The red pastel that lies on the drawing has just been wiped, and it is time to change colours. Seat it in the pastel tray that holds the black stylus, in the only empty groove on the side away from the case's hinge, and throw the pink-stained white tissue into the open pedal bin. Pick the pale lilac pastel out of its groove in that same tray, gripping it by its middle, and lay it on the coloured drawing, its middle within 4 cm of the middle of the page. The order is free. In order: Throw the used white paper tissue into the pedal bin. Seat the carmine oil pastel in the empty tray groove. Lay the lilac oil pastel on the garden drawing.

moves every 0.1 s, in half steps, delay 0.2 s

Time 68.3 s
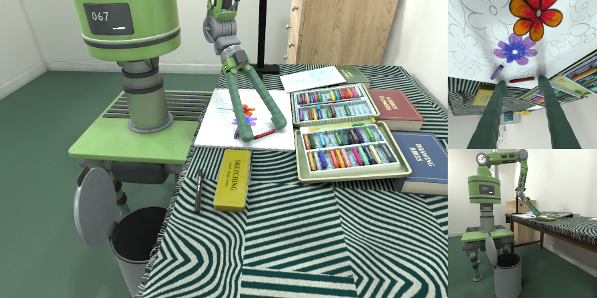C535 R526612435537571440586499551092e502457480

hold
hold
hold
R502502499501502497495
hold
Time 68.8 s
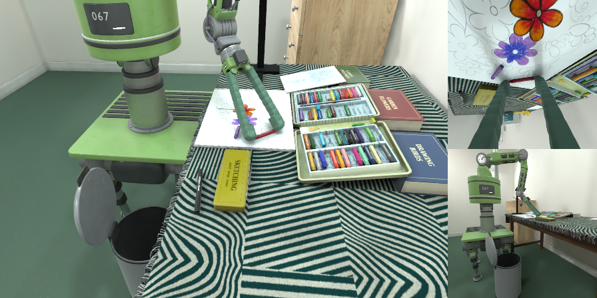C535 R526611435537571440586499551073e503457481

hold
R499480498500500500500
R492458491500504500500
R468456466498520504500
R442470440497536507500
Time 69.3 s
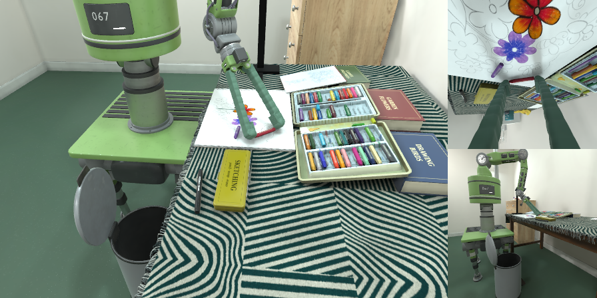C535 R526608434537570439586498550073e502455481

R426484422497548507500
R417492416496556505500
R421498423498556501500
R431502433501552497500
R449504450501540497500
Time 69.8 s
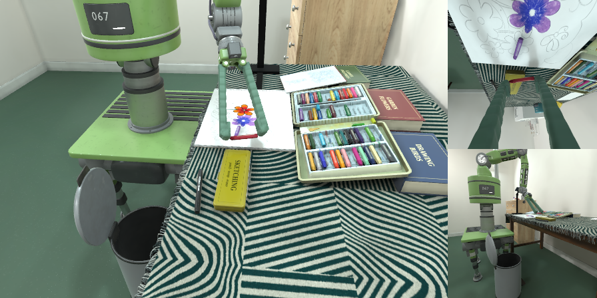C535 R508602416509570430599502514073e499448478

R467508469501526497500
R484516487500514500500
R494524495
R500522500
R500516500
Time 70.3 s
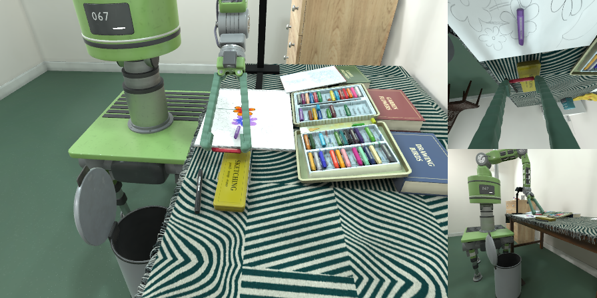C535 R498605407491571430599500487073e495450472

R502508499
R500504500
R500502500
hold
hold
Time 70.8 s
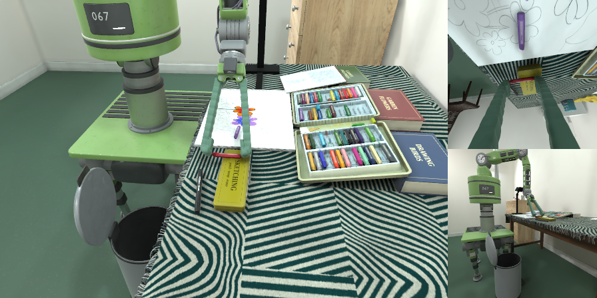C535 R498608407491571430599500487073e496454472

hold
R500500500500500500517
hold
hold
hold
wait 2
